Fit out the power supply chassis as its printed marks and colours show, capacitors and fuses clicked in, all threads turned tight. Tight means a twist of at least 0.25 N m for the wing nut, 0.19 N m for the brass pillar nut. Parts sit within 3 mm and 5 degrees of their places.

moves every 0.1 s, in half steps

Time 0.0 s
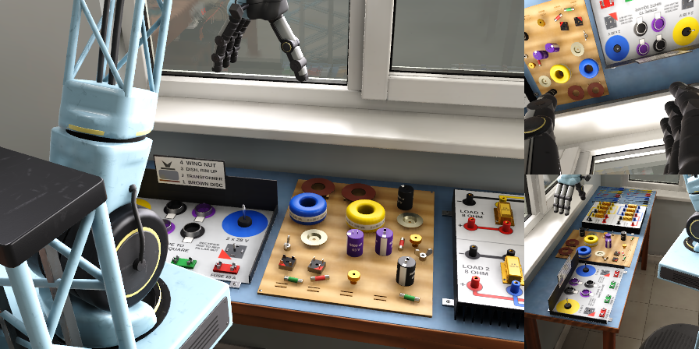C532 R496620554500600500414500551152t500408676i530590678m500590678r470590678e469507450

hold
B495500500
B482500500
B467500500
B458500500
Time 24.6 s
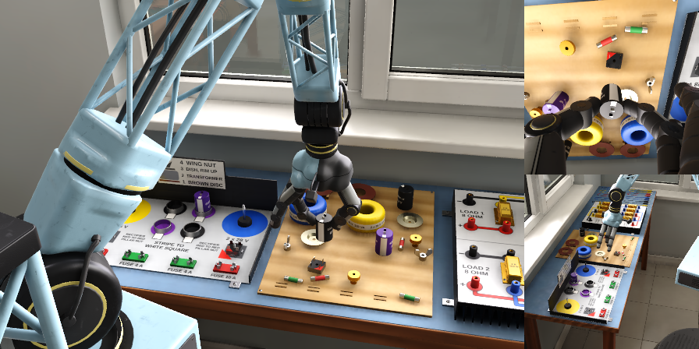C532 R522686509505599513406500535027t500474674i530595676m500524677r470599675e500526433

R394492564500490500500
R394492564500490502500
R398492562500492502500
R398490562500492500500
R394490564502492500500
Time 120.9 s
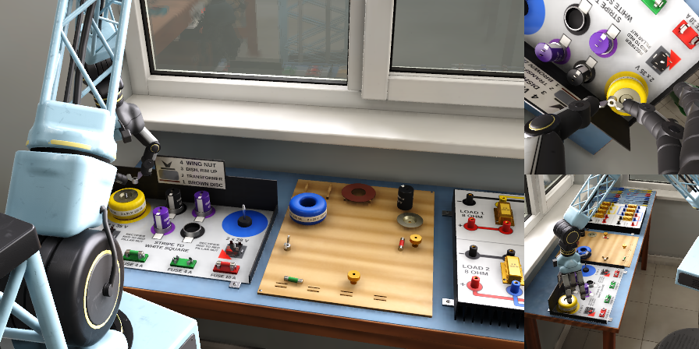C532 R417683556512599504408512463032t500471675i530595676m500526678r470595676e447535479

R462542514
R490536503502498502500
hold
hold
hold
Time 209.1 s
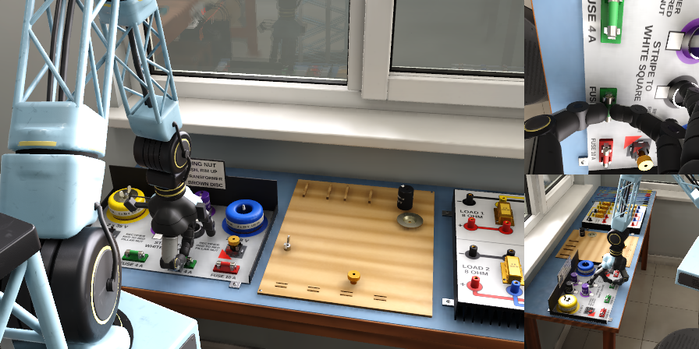C532 R451707507502600510525490596002t500483658i530601673m500507660r470595676e442527472

R500496500t500500499i500501500m500499500
Rt500499500i500499500m500501500
Ri500499500
Rt500499500m500502500
Rt500498500m500502500
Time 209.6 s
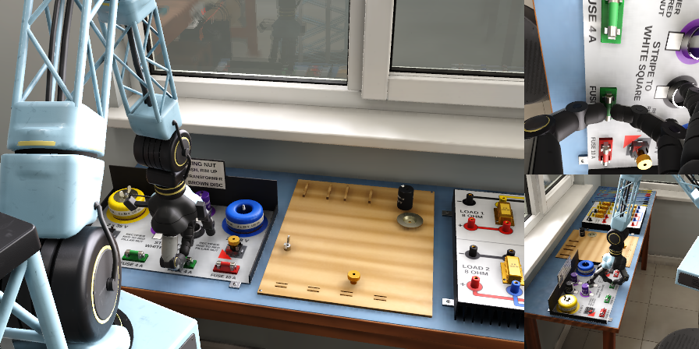C532 R451707507502600509524491597004t500481658i530601673m500509660r470595676e442527471

R500498498t500495500i500501500m500505500r500502499
R500496498t500492500i500511494m500511500r500514492
R500488500t500494500i500515491m500511500r500520489
R500476500t500497500i500516490r500518489
R500466500t500501500i500513490r500513491
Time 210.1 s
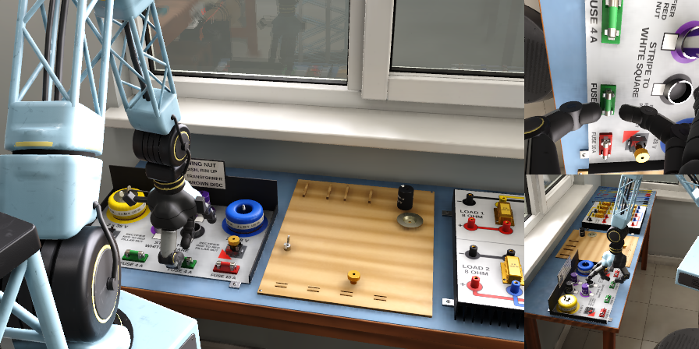C532 R451703507502600509524491597022t500475658i530618663m500520660r470614665e441525469

R500464500i500509493r500511492
R500478500
Ri500505496r500506496
hold
hold
Rt500500501r500501499
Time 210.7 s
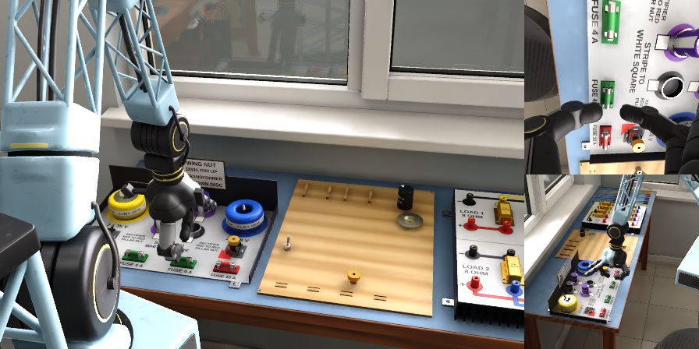C532 R451699507502600509524491597022t500476658i530623658m500521660r470624658e439522465

Rt500493508i500502498m500508507
Rt500474519m500529518
Rt500448520m500547519r500502498
Rt500445512m500554510
Rt500454501
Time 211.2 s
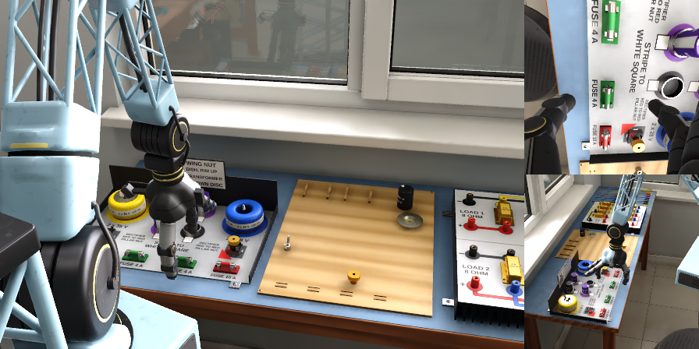C532 R451699507502600509524491597125t500426680i530623659m500574681r470623659e439522465

Rt500474496m500525497
hold
Rt500496498
R500496500t500500499i500502498m500498500r500502498
R502476500t500504499m500493500
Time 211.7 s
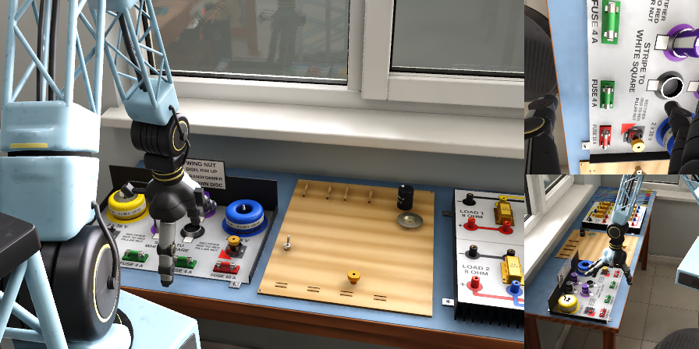C532 R451698507502600508524491597152t500409676i530622659m500588678r470622659e439521465

R512456501500498500500t500507500m500491500
R545446509500486500500t500509499m500490499e515472457
R582452518498476500500t500510500m500490500e542482465
R604470522498470502500t500509500m500490500e552498488
R610490523498468502500t500508500m500490500e558512507
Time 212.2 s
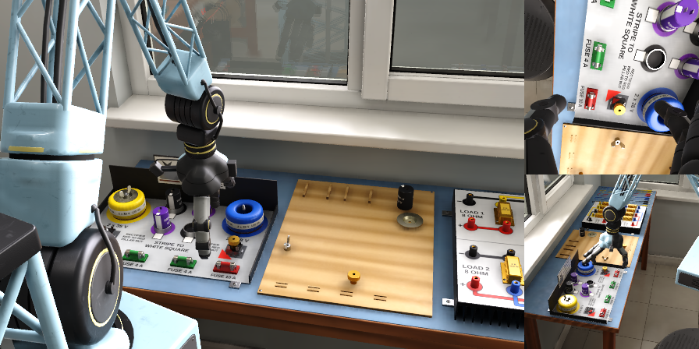C532 R469687511500600508505492600127t500423676i530622659m500573678r470622659e445516456

R612500525498468500500t500507500m500489500e569518512
R618502524498466500500t500506500m500489500
R622500525498464500500t500507499m500489500
R624500527498464498500t500507499m500488500
R624500527500464498500t500508499m500488500
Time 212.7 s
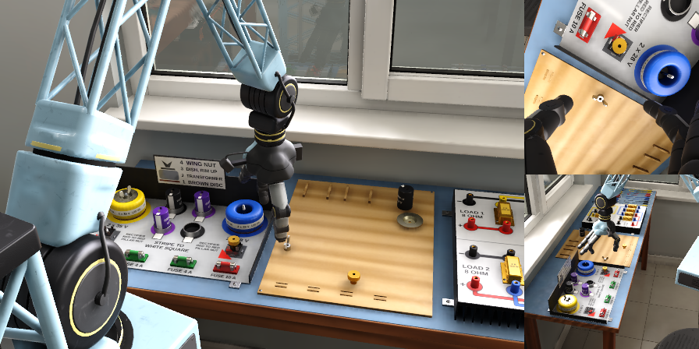C532 R502687518498600505472495596100t500432676i530622659m500556678r470622659e466523459

R624500527500464500500t500509500m500488500
R626500527498464500500t500509500m500489500
R624500527498464498500t500510500m500489500
R624500527500464498500t500510500m500495500
R624500527500462498500t500510500m500495500e570548504
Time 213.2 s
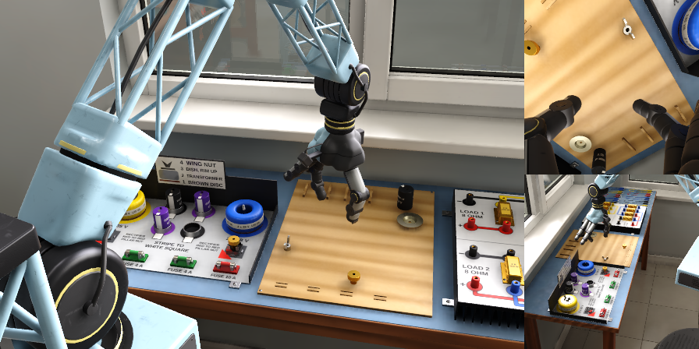C532 R536687526497600502440496580073t500445676i530622659m500542678r470622659e488534459

R626500527500464498500t500509500e568554506
R623500529500464498500t500510500e568558504
R622502527500464498500t500506500
R618504524500466498500t500502500i500501499m500494499r500501499
R594508519500472496500t500501500i500503497m500499500r500503497
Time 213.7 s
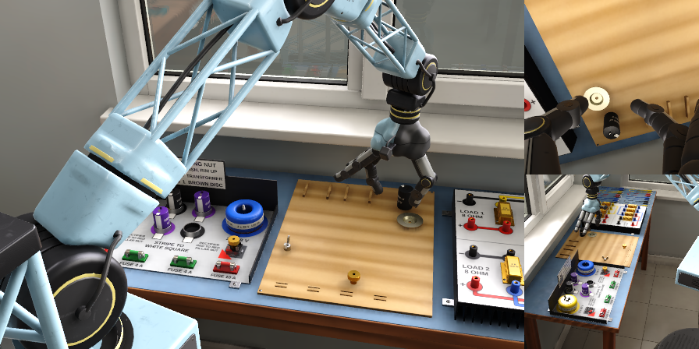C532 R569688533497600500417497555060t500454676i530621660m500537678r470621660e508551461

R565512514500482496500t500504500i500503497r500503497
R533510508500490498500t500502500i500503497m500499500r500503497
Rt500505499i500500499m500494498r500500499
R500498500502500498500t500502500i500504497m500501500r500503497
R498498500t500503500i500503497r500503497
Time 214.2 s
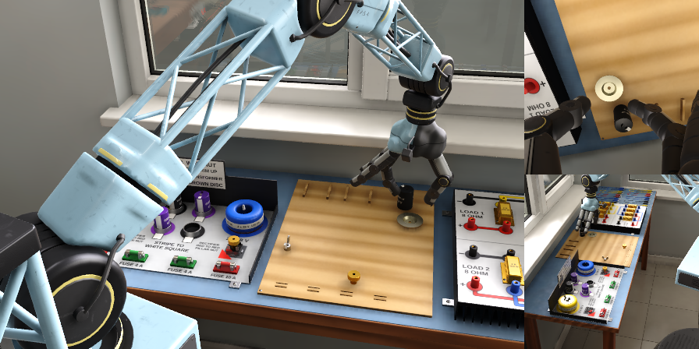C532 R575689534498600500413498550054t500458676i530620661m500535677r470619662e513558461

Ri500503497r500506495
R500510502i500505496r500503497
R500526502i500505496r500505496
R500542500r500503497
R500552500i500504497
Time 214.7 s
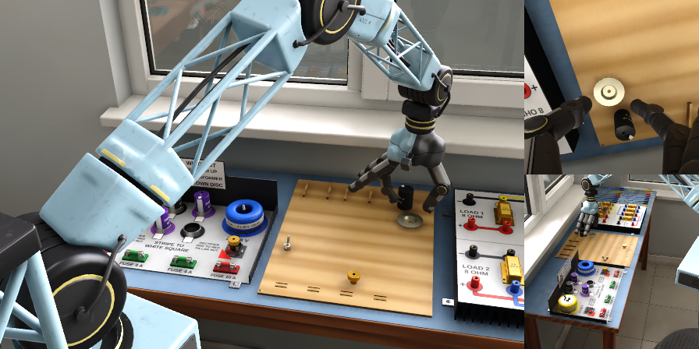C532 R575696534498600500413498550055t500459676i530624658m500538678r470624658e514560463

R498550500
R498542500
R500526500
R500510500
hold
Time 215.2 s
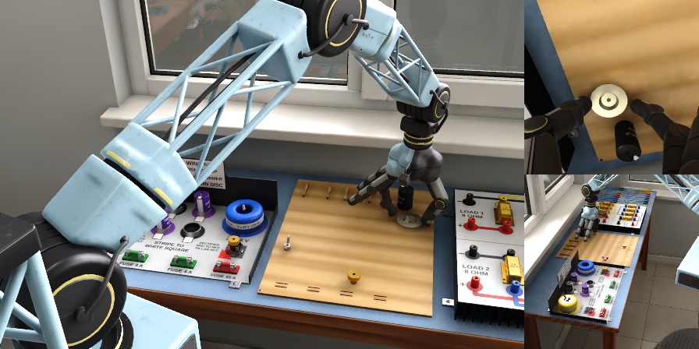C532 R575704534498600501413498550055t500459676i530624658m500538678r470624657e516566464

hold
Rm500499500
Rt500504500m500496500
Rt500507500m500493500
Rt500510500m500490500
Rt500512500m500489500
Rt500512500m500489500
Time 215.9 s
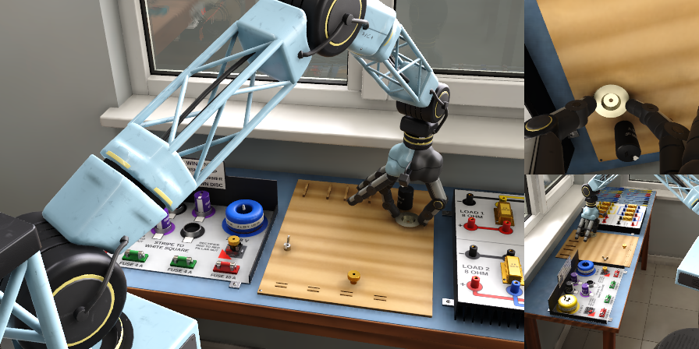C532 R575703534498600501413498550039t500468676i530624658m500529678r470624657e516565464

Rt500503499m500494498r500499501
Rt500504498i500497502m500490496r500494505
Rt500503498i500494505m500490496r500493506
R500500498t500505498i500493505m500490497r500492506
R500498498t500506498i500496503m500489497r500492506
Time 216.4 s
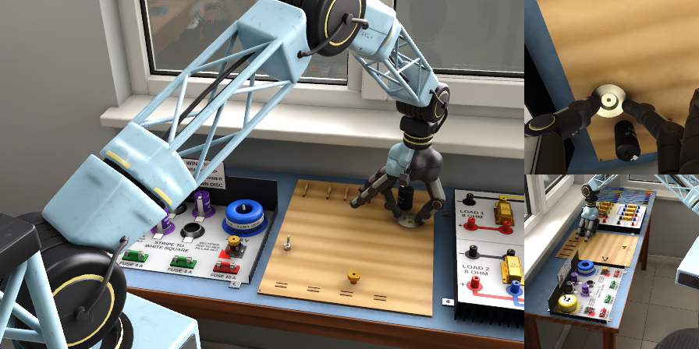C532 R575703534498600501413498550030t500471675i530615665m500525677r470618662e516565464

R500494500t500507498i500498502m500488496r500492506
R500492500t500508498i500499500m500487496r500492505
R497484494t500509497i500499500m500486495r500492505
R488472482t500510497i500497502m500485495r500492505
R468470460500498500500i500492505r500492505
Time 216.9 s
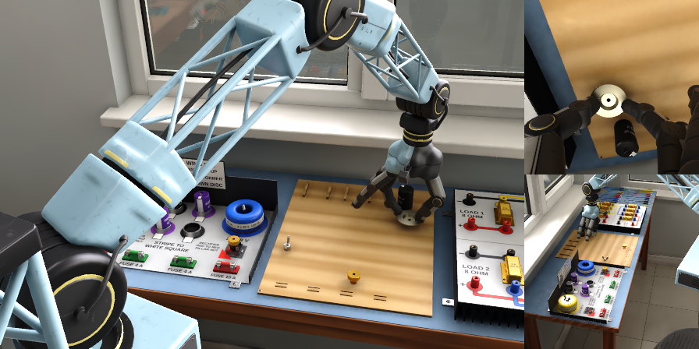C532 R574700533498600501413498550030t500471675i530610668m500524677r470606670e515562463

R444482433500496500500i500492505r500492505
R416488442500488500500
R390486475500478500500
R376486507498472502500i500497501e443450507
R376486524498468502500
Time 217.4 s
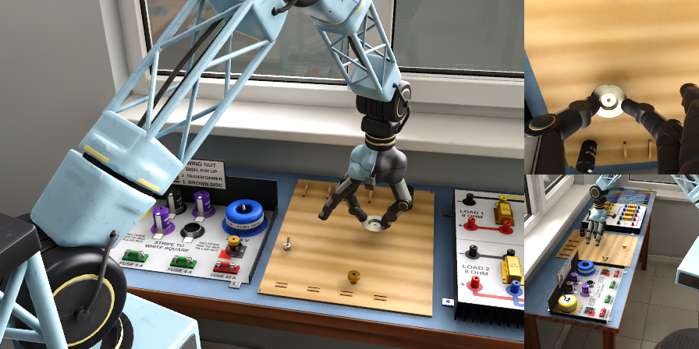C532 R550696523499600501407498536030t500471675i530602674m500524677r470598675e504544457

R377486532498468502500i500497501r500499500
R379486534500468500500i500496502
R379484534500468500500i500495502
R379484532500468502500r500498501
R379484532500468502500
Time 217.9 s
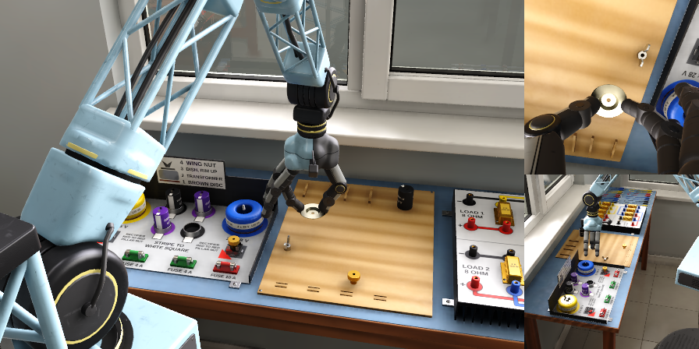C532 R517692531499600500400499506030t500471675i530595676m500524677r470597676e490536461

R379486532500466502500
R381486532500468502500
R388488531500470500500e449488522
R407496523498476500500e455494521
R436504517500484502500e474502517
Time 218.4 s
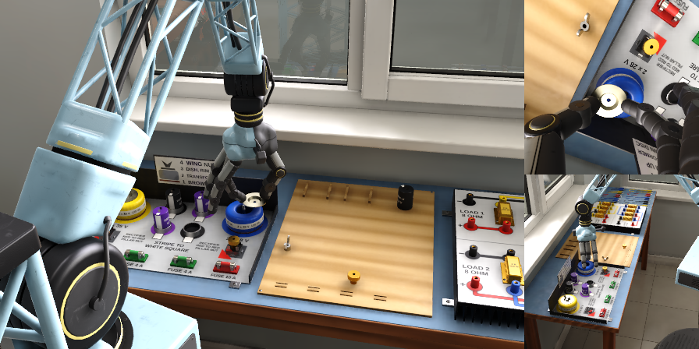C532 R486689539499600499402499478030t500471675i530594676m500524677r470595676e476532466

R467506508500490502500e491504509
R490502503
hold
hold
hold
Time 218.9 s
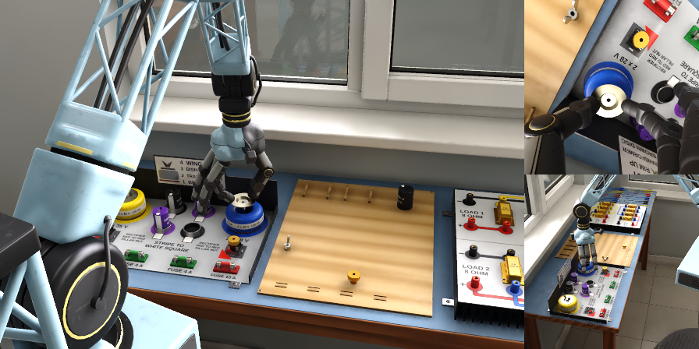C532 R482690540499600499404498474030t500471675i530594676m500524677r470595676e475533467

R502504500
R502508500
R502510498
R500512498
R500514500
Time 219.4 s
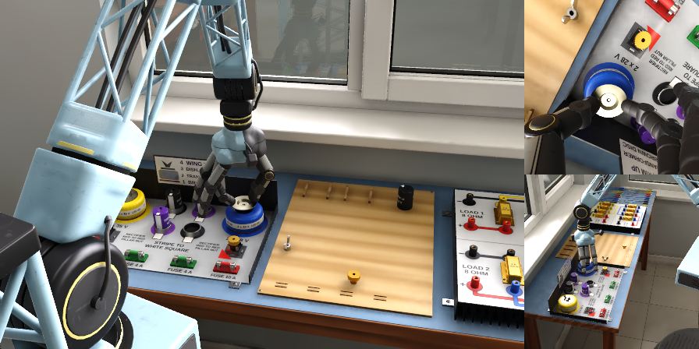C532 R482692540498600499404498474030t500471675i530594676m500524677r470595676e476534468

R500514502
R500512500
R500510500
R500508500
hold
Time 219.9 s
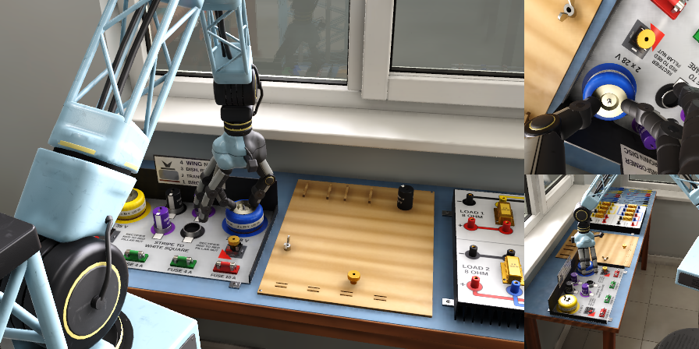C532 R482695540499600499403498474028t500472675i530594676m500523677r470595676e476536470

hold
R498502500t500508498
Rt500504499i500508496m500493497r500507496
Rt500496500i500520489m500504500r500520488
R500498498t500491501i500519489m500512501r500521487
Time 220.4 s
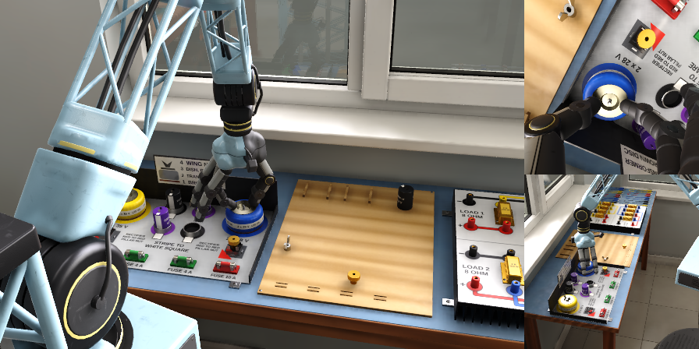C532 R482695540499600499404499474028t500472674i530607670m500523677r470607670e476536470

R506482499t500490501i500520487m500514501r500519487
R518464502498502500500i500514489m500512501r500514490
R554462506500504500500t500496501m500504501
R588472508500506500500t500499500
R612488507500508500500i500505496m500499500
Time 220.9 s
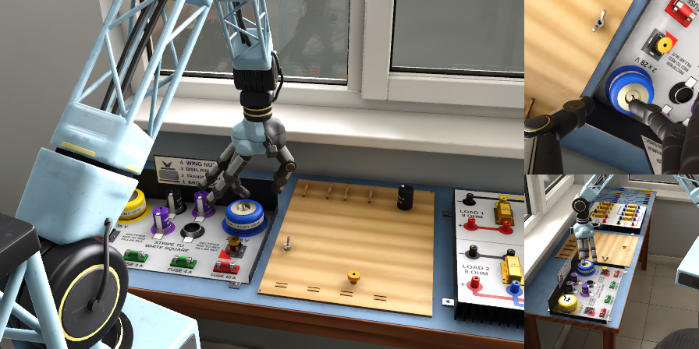C532 R496687542499600499403499477049t500463676i530620661m500535678r470624658e480534465

R618496510500510500500
R620500510500510500500r500501499
R620502510500510498500i500501499
R620500510502510498500
R619500512502508498500r500502498
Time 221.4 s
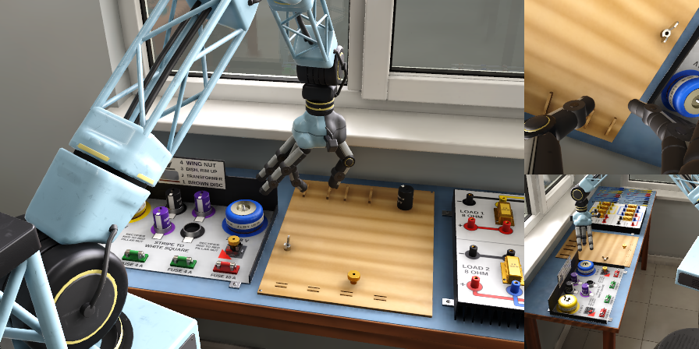C532 R529687545499600499401499486048t500463676i530625657m500534678r470623658e495543464

R622500510500510498500e544542505
R620500510500510498500e541544507
R617500512502508498500
R618502510502510498500
R614504509500510498500
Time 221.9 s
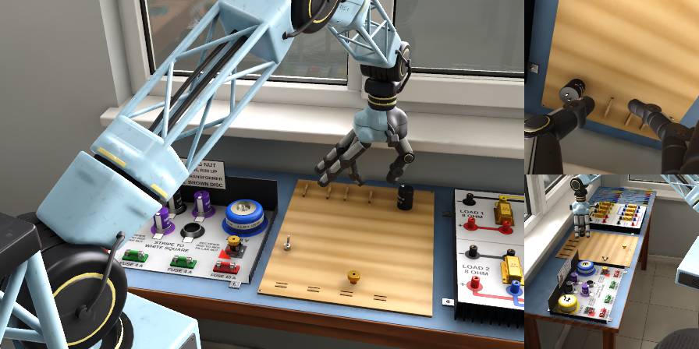C532 R561687548499600499400499495048t500463676i530625657m500534678r470623659e509557465

R602504510500508496500
R576508507
R548512504502504498500
R522508503
hold
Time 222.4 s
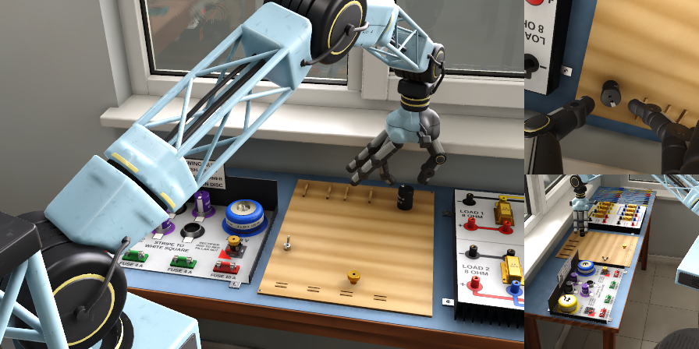C532 R576689550499600500400499499048t500463676i530625657m500534678r470623659e516568466

hold
hold
R498518500500502500500r500502498
R498534502r500503497
R498542502498502500500
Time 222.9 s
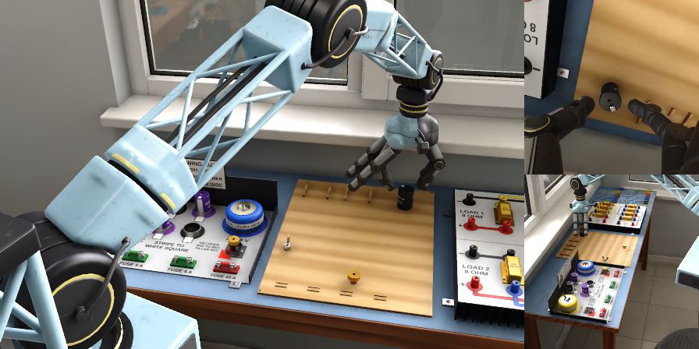C532 R576694550500600500400500500048t500463676i530625657m500534678r470623659e517570467

R500536500
R500520500
R500508500
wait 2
Rt500501500m500499500r500502498
Rt500505500m500495500
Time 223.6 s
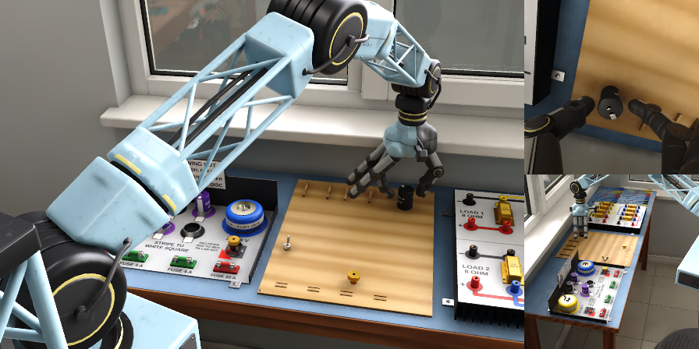C532 R576698550500600499400500500048t500463676i530625657m500534678r470622659e517573468

Rt500508500m500492500
Rt500511500m500489500
Rt500511500m500489500
Rt500508498i500497502m500487496r500502498
Rt500521491i500494505m500466484r500499501
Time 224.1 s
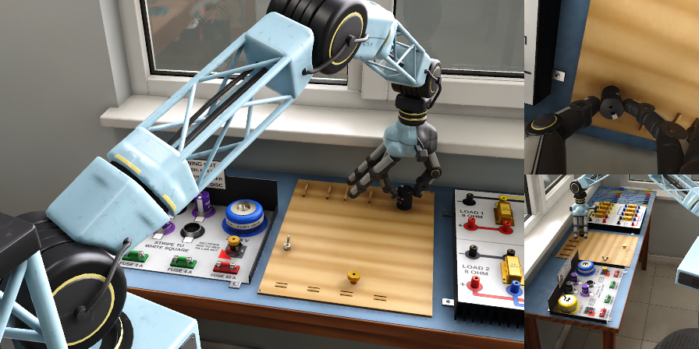C532 R576698550500600499400500500031t500472676i530624658m500526679r470621660e517573468

Rt500534482i500493506m500448467r500495504
R498496500t500537481i500492506m500446465r500493506
R496478500500502500500t500538480i500492506m500444464r500492506
R490458499500510500500t500537481i500492506r500492506
R460448495500536500500i500492505r500493505
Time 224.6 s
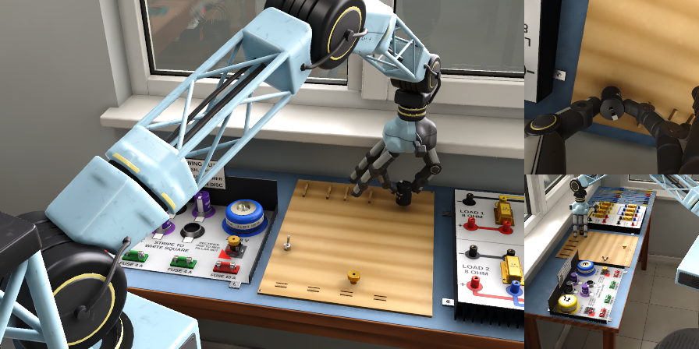C532 R575694550500600499400500504027t500474674i530613666m500525677r470612667e516570468

R429448492500564500500i500492505r500494504
R409462489500578500500i500492505r500498501
R407480489500580500500i500492505r500499501
R407490489498582500500i500492504r500498501
R406490491498582500500e419450521
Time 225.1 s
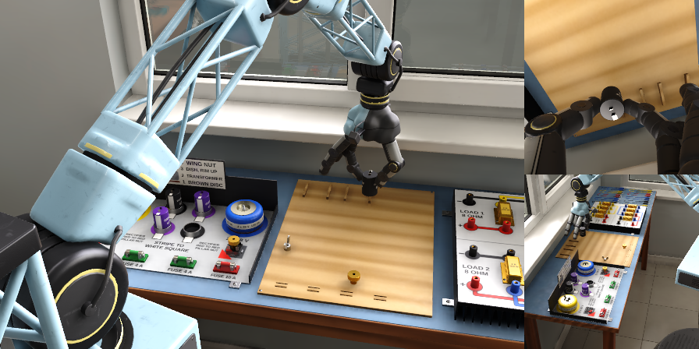C532 R552686547500600500426500567027t500474675i530600674m500525677r470607671e498550469

R404490491500584502500e417454520
R403492488500584502500i500496501r500497501e417458516
R403492488498586500500
R403490488498586500500i500498501r500496502
R403490488500586502500r500495503
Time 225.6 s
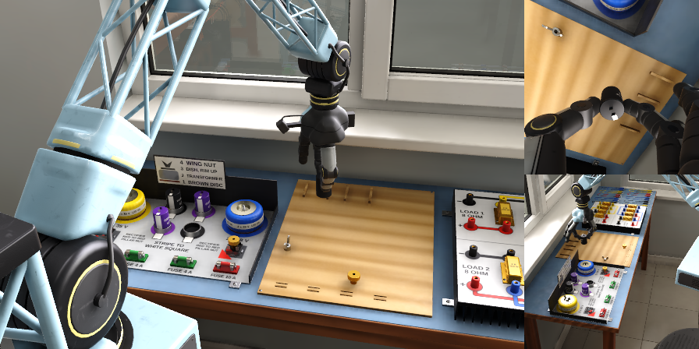C532 R526683544500600500498500600027t500474675i530594676m500525677r470602673e475538473

R405492489500584502500
R407492489498582500500
R406492491498582500500
R407492489500582500500
R409492489500582500500
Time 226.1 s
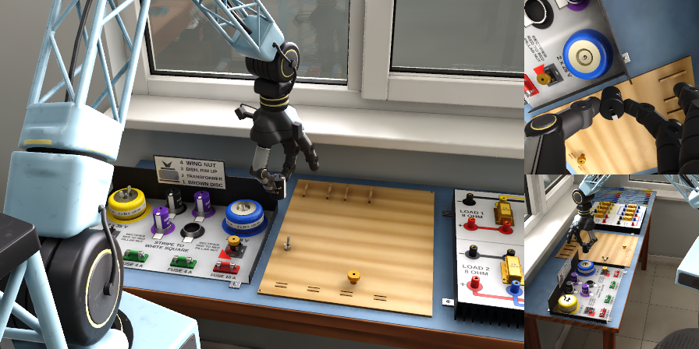C532 R500681541500600501570499571027t500474675i530595676m500525677r470598676e451531474

R407492489500582500500
R407492489500582500500e405490499
R409492489500580500500
R411492489500580500500
R413496490500580502500
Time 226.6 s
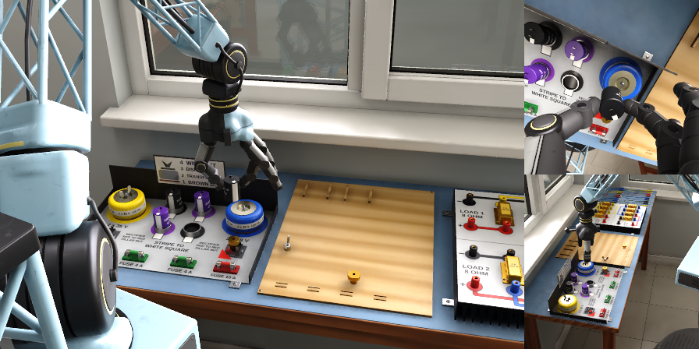C532 R475679538501600501600499501027t500474675i530595676m500525677r470598676e426528472

R411500489500578502500
R417516490498574500500
R429546492498564500500
R448566494500546500500
R474562495500524500500
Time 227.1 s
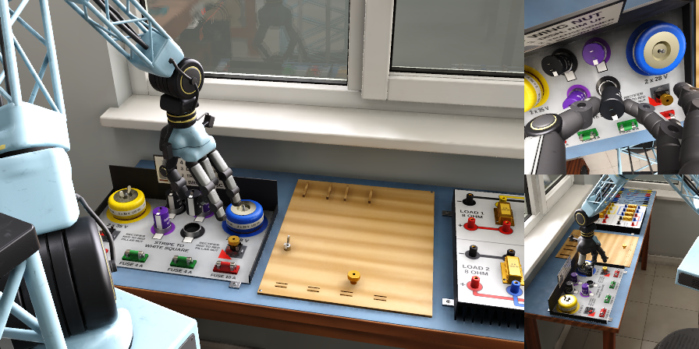C532 R454688535501600500582499442027t500474675i530595676m500525677r470598676e408532474

R492542497
hold
R502504500
hold
hold
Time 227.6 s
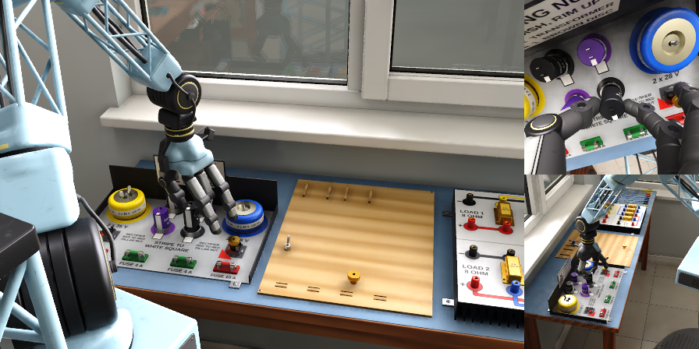C532 R453694535501600500580500440027t500474675i530595676m500525677r470598676e408535477

R498500500
R496502500500498498500
R498506500
R500508500
R500510498
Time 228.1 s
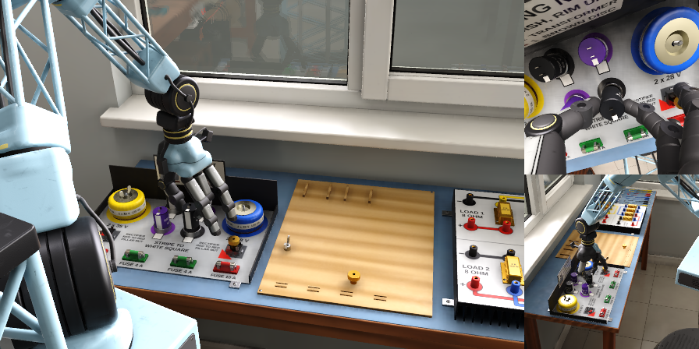C532 R453695535502600500580499440027t500474675i530595676m500525677r470598676e407536478

R500514498
R500518500
R500518500
R500520500e495516511
R500524500e494518513
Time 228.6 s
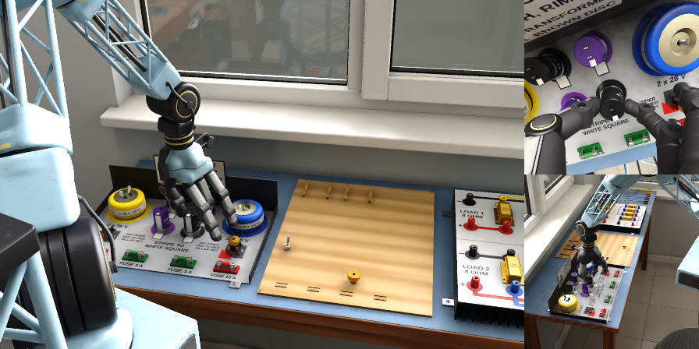C532 R453698535502600501580499440027t500475674i530595676m500525677r470598676e407538480

R500528500e500518516
R500532500e504518517
Re505514513
R500522500m500444466r500500499
R500510500
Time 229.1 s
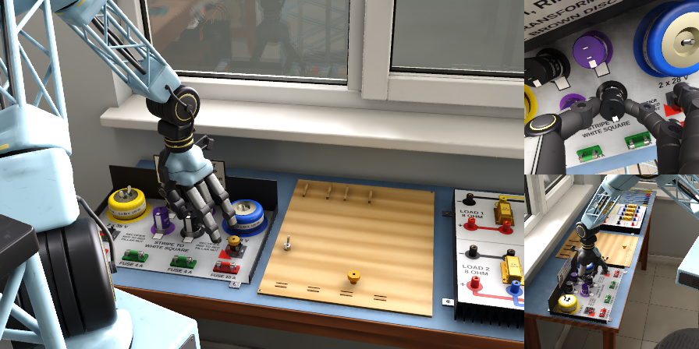C532 R453700535502600500580499440027t500475674i530595676m500525677r470597676e406540481

R500500500
R500498500r500497501
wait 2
R502498500t500520493m500468487r500501500
Rt500500499m500499500r500502499
R500496500t500499500m500500501
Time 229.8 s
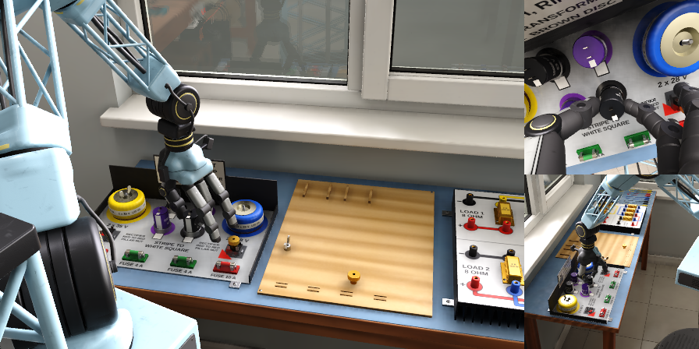C532 R453699535502600500580498440029t500473674i530595676m500525678r470596676e406539480

R500494500500500500500m500500499
R500476500t500500499m500500499
R506456499500494500500
R532446488500468500500t500496500i500502499m500504500r500502499
R559452477500440500500t500493501i500515492m500507500r500514493
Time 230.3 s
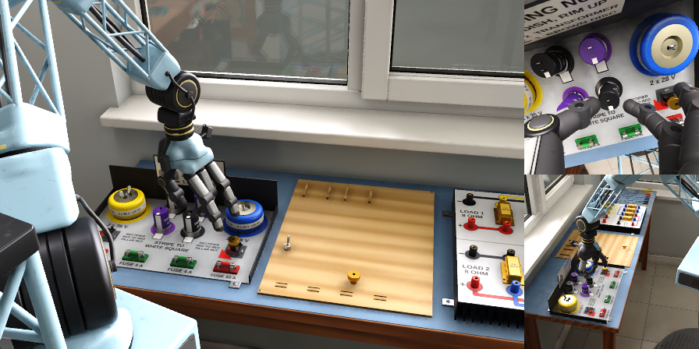C532 R455691534502600500586498449033t500471674i530595676m500527677r470597675e408534475

R576472473498424500500i500520489m500507501r500520488
R576492471498420500500t500495502i500520488r500519488
R574502471498420500500t500497501i500515489r500515489
R576500471500422500500t500498501i500511492r500510492
R576498471500424500500i500507494
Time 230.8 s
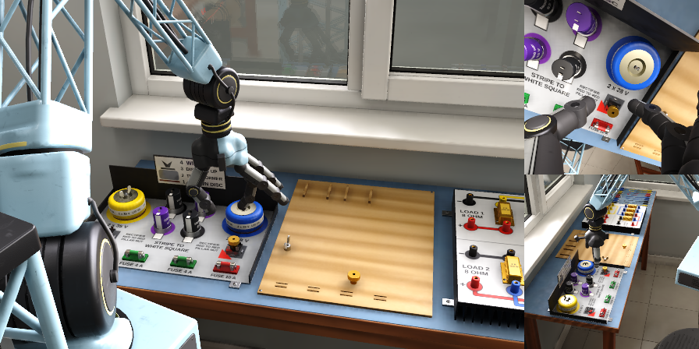C532 R476688526502600502598497521046t500465676i530620661m500534678r470622660e432526471

R572498472500426500500t500499500
R570500472500428500500i500502498
R570500472500428500500r500501499
R570500472500428500500i500501499
R570500474500430500500
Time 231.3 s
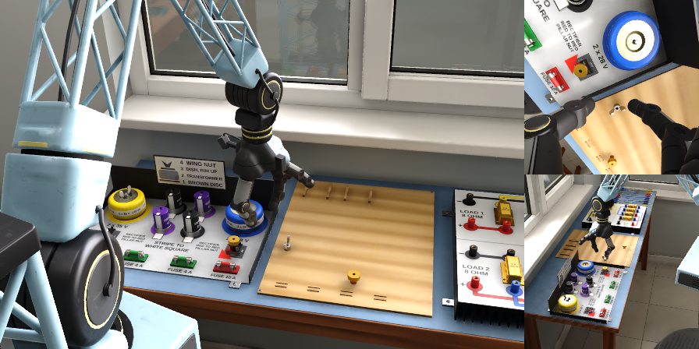C532 R496687519501600503561497579047t500464676i530624657m500534678r470624657e455524464

R559504477500440500500
R544512483502454500500
R525512489502472498500
hold
R500500500
